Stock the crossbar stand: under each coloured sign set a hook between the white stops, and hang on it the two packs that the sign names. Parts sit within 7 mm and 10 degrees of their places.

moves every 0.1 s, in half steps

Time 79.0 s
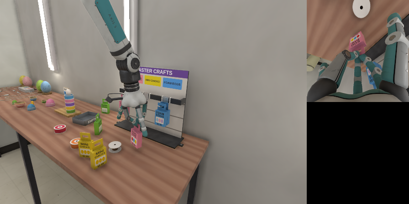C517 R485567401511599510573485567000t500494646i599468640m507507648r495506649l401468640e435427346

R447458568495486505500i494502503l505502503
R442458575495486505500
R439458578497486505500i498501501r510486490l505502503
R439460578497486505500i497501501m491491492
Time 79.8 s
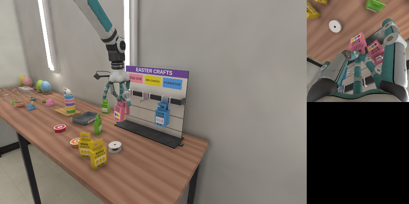C517 R460551435504600504558495581000t500494646i589471645m507507647r495506649l408471644e423429356

R469472557499490504500
R484482542499492504500
R495490526
R502496512500498502500
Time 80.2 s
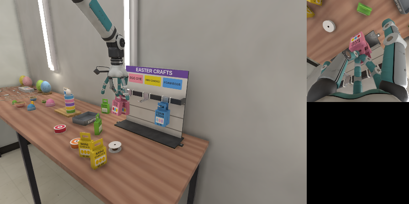C517 R456548444502600503554497584000t500494646i589471645m507507647r495506649l408471644e421432361

hold
R502498498m492491493r511486489l501500500
hold
hold
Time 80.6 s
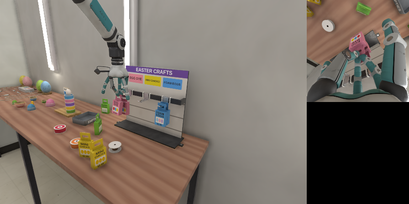C517 R456548444501600503554497584000t500494646i589471645m507507647r495506649l409471645e422433361

R502498498500498500500m492492493l502500500
R504498501498496500500
R507500505498494500500
R507500505496494503500m491490492r511485489
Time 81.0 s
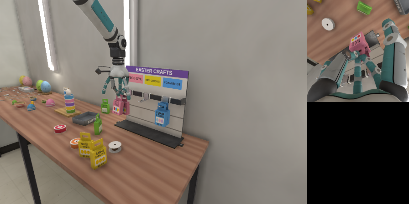C517 R457548445501600501551498586000t500494646i589471645m507507647r495506649l411471645e422434362

R507500505
R508498507
R508500507500498500500
R508498507
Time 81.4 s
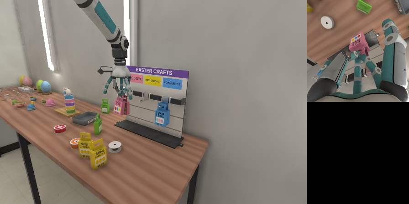C517 R459549447500600500550500587000t500494646i589471645m507507647r495506649l411471645e424436364

R505498505
R506498507
R506500507502500500500
R505502505504500497500
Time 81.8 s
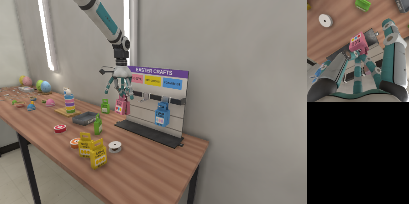C517 R460549449500600501550499587000t500494646i589471645m507507647r495506649l411471645e424438365

R507502505505500497500
R505500505505500497500t501512493m490490492r510484489
R505500505507500496500
R505500505507500494500
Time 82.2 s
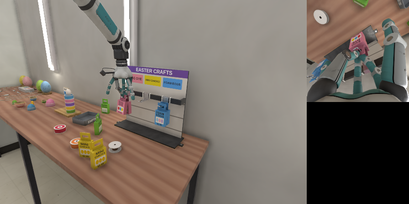C517 R461550451503600505549494587000t500494647i589471645m506507647r495506649l411471645e424438365

R505500505507500494500
R505500505507500496500
R505498505505500497500t500506497m495495496r505492495
R505498503t500501500m501500500r501500500
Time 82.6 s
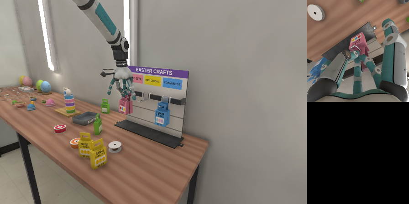C517 R462550453506599509549489586001t500493647i589471645m507507647r494506649l411471645e424437365

Rt500499500r500501499
R502498498m500501500r499501499
Rt500499499m500500499
Rt500499499i502500499m500501499r499501499l498500499
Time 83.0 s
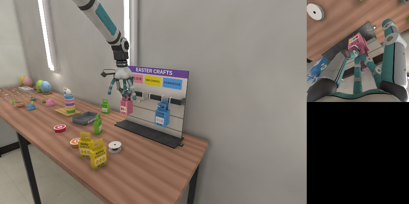C517 R463550453506599509549489586004t500491647i589471645m508509648r493508649l411471645e424437365

Rt500495499i504499498m502503499r497504499l496499498
Rt500492499i513496492m502504499r497506499l486496493
Rt500494500i513496492m501503500r498504499l486495492
Ri513496492l483495489
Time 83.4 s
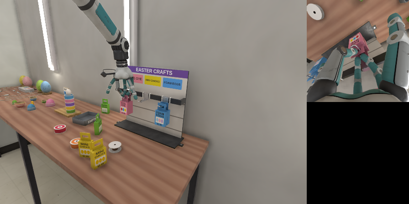C517 R463550453506599509549489586014t500485646i600468639m509512647r491512647l399467638e424437365

R499492496i511496492l488496491
R499480494i509497493l491497493
R496472491500498500500t500497501i507497494m502503500r498503500
R492472483500494500500t500495500m503504500r497505500l498499498
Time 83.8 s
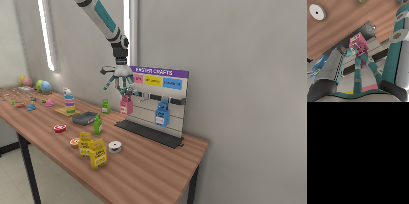C517 R462546452506599509548489587017t500483647i611464631m510513647r490513647l388464630e423436364

R487480468500488502500m503504500
R481492449500480502500
R481502430500472502500
R483510418500466500500
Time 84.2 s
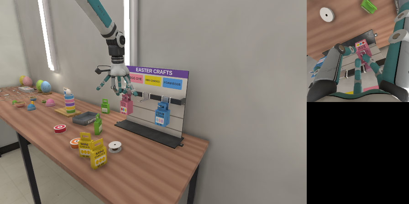C517 R458546441503599510533489594025t500479646i613463629m512517647r488517647l388463630e421429357

R488518411500464500500
R491524408500462502500
R495528407500462502500
R495528407500462502500
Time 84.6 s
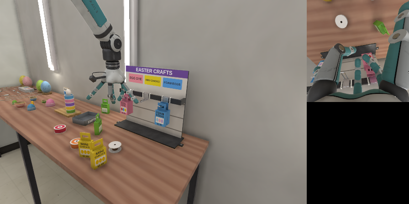C517 R457550424500599512509489599026t500479646i612463629m512517647r488517647l388463630e421422348

R493528407500462502500
R493526407502464500500
R495528407502464500500
R493528407502462502500
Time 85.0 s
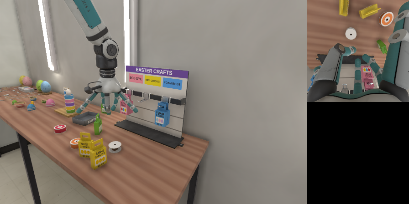C517 R455558402496599513479487597026t500479646i612463629m512517647r488517647l388463630e421418340

R493528407502462502500
R493526407502462500500
R494528411504462499500
R495530415504464499500
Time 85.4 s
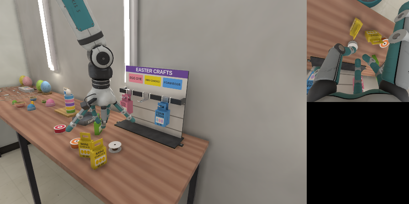C517 R454564383492599514453484587026t500479646i612463629m512517647r488517647l388463630e423416334

R496530431504468499500
R495528454502474500500
R497522474500482500500
R498514488500492500500
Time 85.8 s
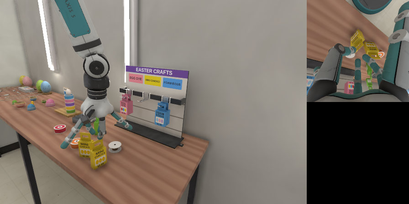C517 R453569375490599514439483578026t500479646i612463629m512517647r488517647l388463630e426417333

R499506496500496500500
hold
hold
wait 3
R500500498
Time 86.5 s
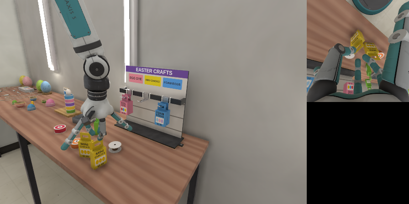C517 R453570375490599513439483577026t500479646i612463629m512517647r488517647l388463630e427418334

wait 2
R500498498
hold
R500500498
R498506498
R496514499t500501500m498498500r502498500
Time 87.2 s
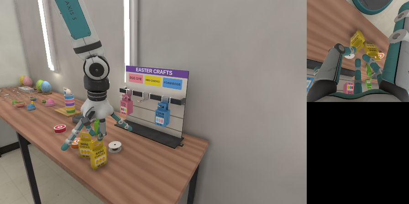C517 R453571375490599513439483577026t500479646i612463629m512517647r488517647l388463630e427418334

R496522501t500505500m496496500r503495500
R496524501m496495500r503495500
R496520501t500505500m496495499r504495499
R498512498t500505500m497495499r504495499
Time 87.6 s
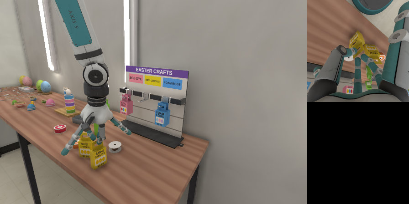C517 R452576376489599513439483577015t500484647i612463629m509512647r491513647l388463630e430421338

R498504498t500505500m497495499r504495499
R500500498t500505500m497496500r503496500
Rt500505500m497496500r503496500
Rt500505500m496496500r504496500
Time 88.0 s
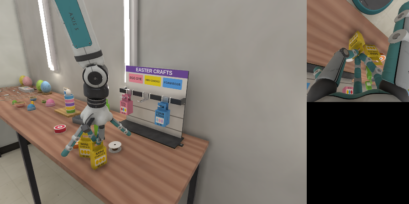C517 R452577376490599513439483577005t500490647i612463629m507508647r493508647l388463630e431421339

Rt500505500m495495502r504495502
Rt500503498m496496498r503497497
Rt500507494i498501502m494494493r506493493l502501502
Rt500512491i494502505m492491489r509490489l506502505
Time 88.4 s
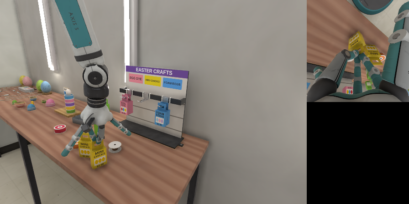C517 R452576376490599513439483577001t500492647i612463630m506506649r493507648l388463630e431421338

Ri493503506m492491490r509490491l508503507
Ri494502505m491490492
Rt500510494i494502505l506502505
Ri494502505l506502505
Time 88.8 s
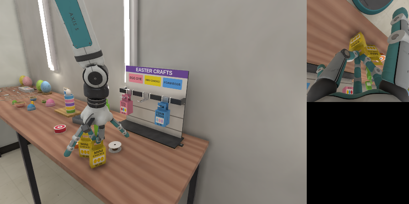C517 R452577376490599513439483577000t500493645i605466636m506506647r494507647l395466636e431421339

R499496496i494502504l506502504
R501488496502502502500r509489492l503501502
R503476493
R503472495498506500500i496502503l503501502
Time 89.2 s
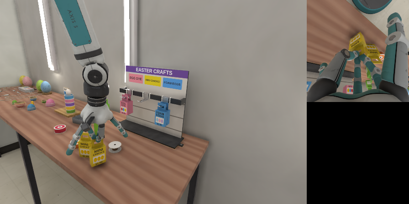C517 R452574376489598514439482577000t500493645i599468640m506506647r494506647l401468640e430420337

R507472503496512501500i494502503
R514470518496522501500
R523466532496530501500i498501501
R527468543494534501500i496501502r510489491
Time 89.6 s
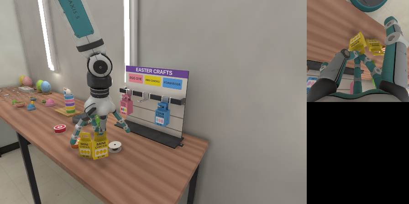C517 R455568379491599513452484586000t500493645i593470643m506506647r494506647l403469642e426418334

R529472551494536501500
R532474555494536499500
R532472557494538499500
R532472557496538501500
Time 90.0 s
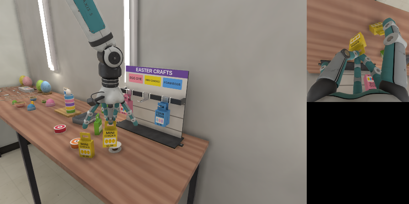C517 R462562391494599510477489597000t500493645i590471645m506506647r494506647l404469642e426419338

R532472557496538501500
R532474555496538499500
R532474557496536499500
R532472557498536498500
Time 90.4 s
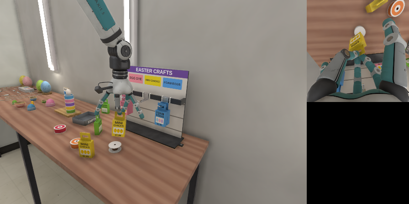C517 R468557404496600508504492600000t500493645i590471645m506506647r494506647l404469642e427422342

R534472556498538498500
R534474554498538498500
R532474555498538498500
R532474555498536498500
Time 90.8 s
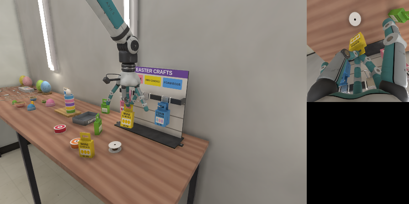C517 R476552417499600506531495595000t500493645i590471645m506506647r494506647l404469642e429426348

R531476553498534498500
R527484541498530498500
R519490531500522498500
R512494518500512498500t500510495i499500500m492491493r511489491
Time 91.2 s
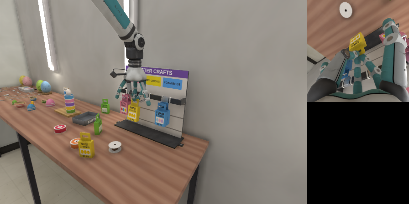C517 R481548427501600504551496586000t500493645i590471645m506506647r494506647l404469642e432430353

R506494507500506500500
R502496500
R502498498
Rr511488490
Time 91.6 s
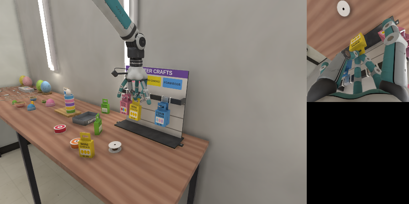C517 R482548428502600503553496584000t500494646i589471645m506506647r494507647l404469642e432431354

hold
hold
R502498498498502500500
R504500501496502501500
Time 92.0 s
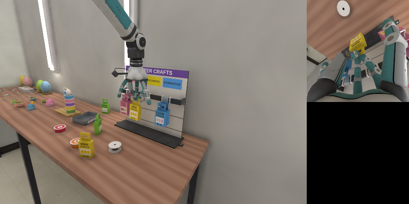C517 R482548428502600503554497584000t500494646i589471645m506506647r494507647l404469642e432432354

R505502505493502504500
R508500507491504506500
R508500507
R507500505498502500500
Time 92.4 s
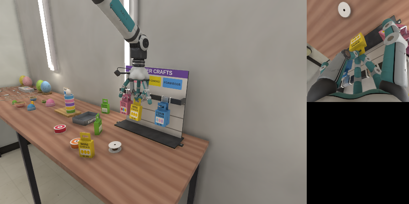C517 R483549430499600498556503583000t500494646i589471645m506506647r494507647l404469642e434435358

R505498505
R506498507500500500500
R508500507
R508500507
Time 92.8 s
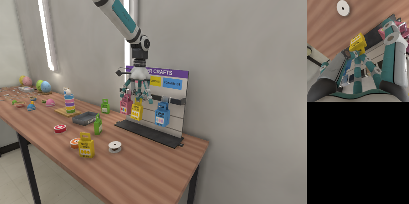C517 R484549431499600497556503583000t500494646i589471645m506506647r494507647l404469642e435437359

R508500507502500500500
R505500505504500497500
R505502505505500497500
R505502505507500496500
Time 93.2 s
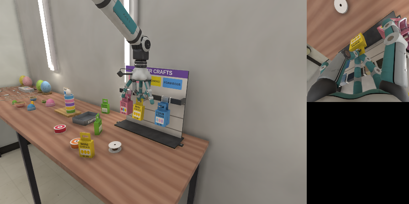C517 R486550434500600499556501583000t500494646i589471645m506506647r494507647l404469642e435438360

R505502505511500494500t501510494m492492493r512487489
R505500503514500491500
R502500502512500491500t500505497m496496497r506493495
R502500502507500494500t500499500m500499500r499500500
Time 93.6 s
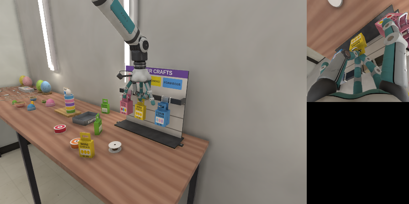C517 R487550435505600507556491583000t500493646i589471645m506507647r494507647l404469642e434436358

Rm500501500
R502498500r500501500
Rt500500499m500501499r500501499
Rt500499499m501501499r500501499
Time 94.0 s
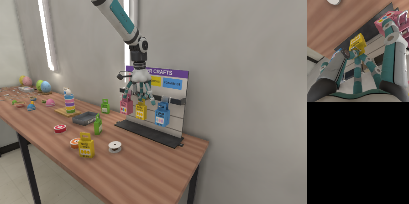C517 R487550436506599508556489582004t500492646i589471645m507508648r493509648l404469642e434436358

Rt500495499i502500499m503503499r498503499l499500499
Rt500493500i512496493m502504499r498504499l492497494
Rt500495501i513496492r498503500l488496491
Ri513496492r499502500l489496492
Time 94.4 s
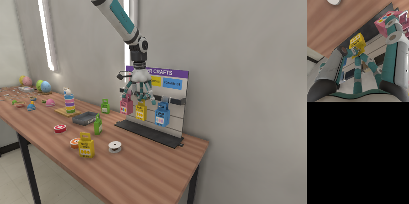C517 R487550436506599508556489582013t500486646i597468641m509511646r491511646l398467638e434436358

Ri511496492m500501500l490497492
Ri508497494
R499490496i507498495l496499496
R499476494t500499500i505499496m500501500r500501500
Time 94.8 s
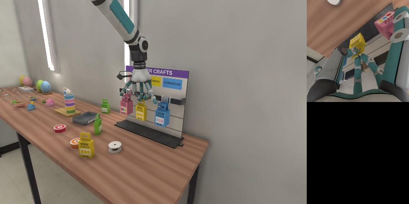C517 R487550436506599508556490582014t500485646i608465633m509512646r491512647l389464631e434435358

R493470487t500495500i505499496m502504500r498504500
R487474478r497504500l497499497
R474484464500496500500m502503500
R456498448498492502500
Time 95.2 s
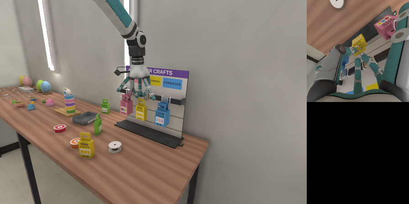C517 R484545432506599509555489583022t500481646i613464629m511515646r489515646l390464632e431430354

R440510437498488502500
R427522431498482500500
R420530429496478501500
R418534431496476501500
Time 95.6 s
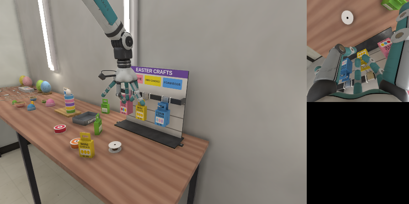C517 R469550418505600508544491589023t500481646i613464629m511516646r488516647l389464631e424423346

R421536433496478501500
R420536431496478503500
R420536431496476503500
R420536431496476503500
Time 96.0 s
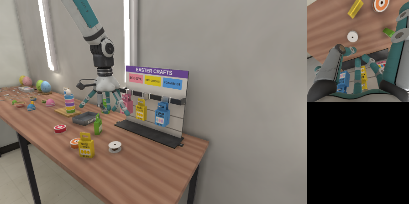C517 R452558404503600506528493596023t500481646i613464629m511516646r488516647l389464631e418418341

R421536435496478503500
R426538438496480503500
R441536451498482500500
R460532463498488500500
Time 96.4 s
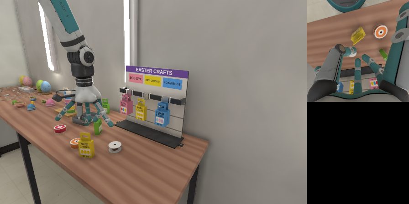C517 R437566392502600504513496599023t500481646i613464629m511516646r488516647l389464631e414417340

R479524478498494502500
R492516489
R497508496500498500500
hold
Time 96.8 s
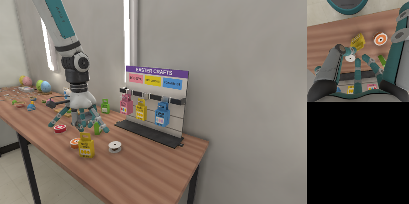C517 R434570389501600503510497599023t500481646i613464629m511516646r488516647l389464631e414418342

hold
hold
R501506496
R501514496500500502500t500501500m500499500r501499500l498499498
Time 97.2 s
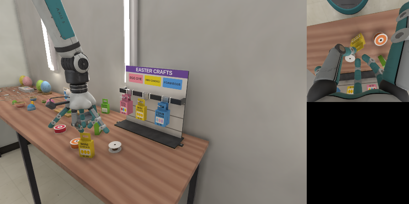C517 R434571389501600503510497599023t500481646i613464629m511516646r488516647l389464631e414418343

R502522498t500505500m498496500r503496500
R502524500
R500520498t500505500m497496500r503496500
R500512498t500505500m497496500r503496500
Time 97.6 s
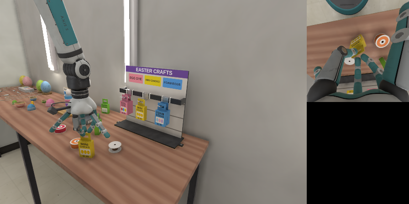C517 R434576389500600503510497599014t500486646i613464629m509512647r491512647l388463630e417421347

Rt500504500m497496500r503496500
R502500498t500505500m497496500r503495500
Rt500505500m497496500r504495500
Rt500505500m496496500r504495500
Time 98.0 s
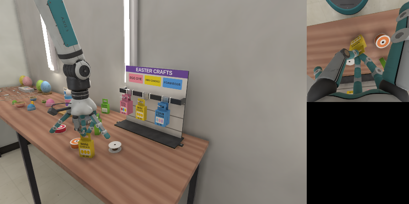C517 R434576389500600503510497599004t500491647i613464629m507508647r493508648l388463630e417421348

Rt500505500m495495501r505494501
Rt500501499m495495501r504495500
Rt500506496i498500502m495495495r506494494l501500501
Rt500511492i494502505m493492491r508491490l504501503
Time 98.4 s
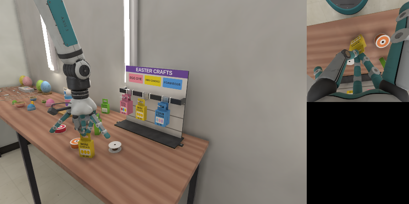C517 R434576389500600503510497599001t500492647i613464629m506506649r494506649l388463630e417421348

Rt500515491m491491489r510490489l507502506
Rt500513492i494502505
R499496496i494502505m491489492r510488491l506502505
R499486496i494502505l506502505
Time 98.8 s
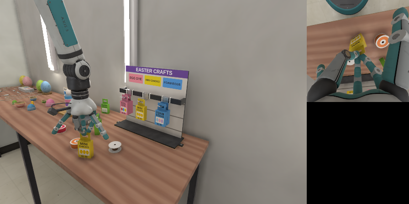C517 R434576389500600503510497599000t500494646i605466636m506507647r494507648l395466636e417421348

R502474498i494502504l506502505
R509466502500504500500i494502504m491489491l506502504
R518464508500508500500i493502504l502501502
R538460527500514500500i493502504l501501501
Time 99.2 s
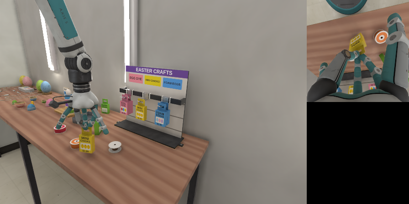C517 R437569391500600503513497599000t500494646i597468641m506507647r494506648l401468640e415418343

R560458543500518500500i493502504l502501501
R575458554500522500500i494502503l501501501
R582460559500522500500
R584460560500522500500t500512493i497501501l501500500
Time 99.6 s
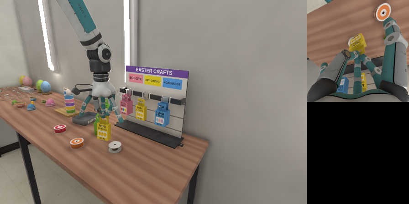C517 R453561403501600503529497596000t500494646i591471644m506507647r494506648l401468641e419419343

R584462560500522500500i498501501l499499499
R584460560500522500500
R582460561502520500500l502501501
R580464559502520498500
